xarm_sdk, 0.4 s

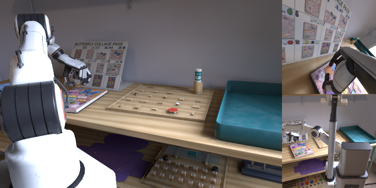R 505 588 41, 0 -1 -100, 82 -58 1, 18, tips 24 38 155, 25 92 157, 9 64 89, -15 61 80, -31 59 73. Base. Camera -88 -465 353, 69 66 -31, 68 -73 -4
arm.set_servo_cartesian([505.3, 587.9, 40.6, 179.7, 0.3, 54.8])
arm.set_gripper_position(112)
arm.move_thumb(24.0, 38.5, 154.5)
arm.move_index(24.8, 91.6, 156.6)
arm.move_middle(9.3, 63.9, 89.1)
arm.move_ring(-14.7, 61.1, 79.6)
arm.move_little(-31.2, 59.3, 72.5)
base.move(0.0, 0.0, 0.0)

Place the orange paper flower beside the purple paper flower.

arm.set_servo_cartesian([493.4, 606.7, 24.7, 180.2, 0.0, 55.3])
arm.set_gripper_position(17)
arm.move_thumb(24.2, 42.6, 153.2)
arm.move_index(25.0, 87.4, 154.8)
arm.move_middle(9.3, 64.0, 89.0)
arm.move_ring(-15.1, 61.6, 79.1)
arm.move_little(-30.0, 58.3, 73.3)
